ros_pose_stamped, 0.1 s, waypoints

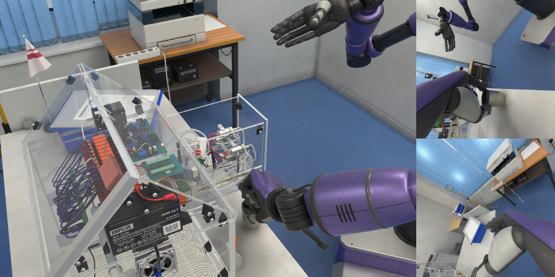R 660 -35 445, 45 88 -14, 78 -46 -41, 168, tips 26 -19 216, 37 182 218, 7 183 219, -22 184 213, -49 181 180. L 650 662 84, 59 -6 -80, -5 99 -11, 11, tips 29 -81 213, 38 -167 221, 10 -71 112, -17 -66 103, -37 -66 95. Camera 415 1560 1050, 30 -76 -58, -94 -34 -4
right_pose: {position: {x: 0.6602, y: -0.0348, z: 0.4447}, orientation: {x: -0.714, y: -0.249, z: -0.471, w: 0.454}}
right_gripper: {position: 0.1680}
right_thumb: {thumb_x: 0.0262, thumb_y: -0.0185, thumb_z: 0.2162}
right_index: {index_x: 0.0369, index_y: 0.1824, index_z: 0.2183}
right_middle: {middle_x: 0.0070, middle_y: 0.1831, middle_z: 0.2193}
right_ring: {ring_x: -0.0219, ring_y: 0.1838, ring_z: 0.2128}
right_little: {little_x: -0.0491, little_y: 0.1807, little_z: 0.1800}
left_pose: {position: {x: 0.6501, y: 0.6617, z: 0.0843}, orientation: {x: -0.042, y: 0.949, z: -0.043, w: 0.310}}
left_gripper: {position: 0.0113}
left_thumb: {thumb_x: 0.0287, thumb_y: -0.0812, thumb_z: 0.2132}
left_index: {index_x: 0.0380, index_y: -0.1666, index_z: 0.2214}
left_middle: {middle_x: 0.0097, middle_y: -0.0707, middle_z: 0.1117}
left_ring: {ring_x: -0.0167, ring_y: -0.0660, ring_z: 0.1033}
left_little: {little_x: -0.0372, little_y: -0.0661, little_z: 0.0949}

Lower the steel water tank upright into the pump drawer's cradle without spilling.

right_pose: {position: {x: 0.6600, y: -0.0344, z: 0.4452}, orientation: {x: -0.714, y: -0.249, z: -0.471, w: 0.454}}
right_thumb: {thumb_x: 0.0261, thumb_y: -0.0185, thumb_z: 0.2162}
left_pose: {position: {x: 0.6500, y: 0.6613, z: 0.0847}, orientation: {x: -0.043, y: 0.949, z: -0.041, w: 0.309}}
left_gripper: {position: 0.0000}
left_thumb: {thumb_x: 0.0297, thumb_y: -0.0812, thumb_z: 0.2132}
left_index: {index_x: 0.0374, index_y: -0.1582, index_z: 0.2222}
left_middle: {middle_x: 0.0097, middle_y: -0.0707, middle_z: 0.1116}
left_ring: {ring_x: -0.0169, ring_y: -0.0662, ring_z: 0.1025}
left_little: {little_x: -0.0364, little_y: -0.0661, little_z: 0.0958}
